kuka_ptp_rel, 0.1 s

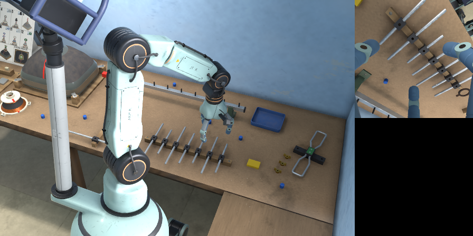R joints 36 -7 125 9 51 -151, 269 -188 888, 1 0 -100, -33 94 -1, 93, tips 0 -60 147, 45 26 147, -45 26 147. Torso joints 110. Base. Camera -751 -471 1915, 68 28 -68, 38 -92 0

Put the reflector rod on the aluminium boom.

PTP_REL {A1 -3.44, A2 -1.20, A3 1.61, A4 -0.13, A5 -1.08, A6 -0.22}
GRIP(75.2)
SET_thumb({thumb_x 0.0, thumb_y 2.6, thumb_z 0.1})
SET_index({index_x -2.8, index_y -1.7, index_z 0.0})
SET_middle({middle_x 2.8, middle_y -1.7, middle_z 0.0})
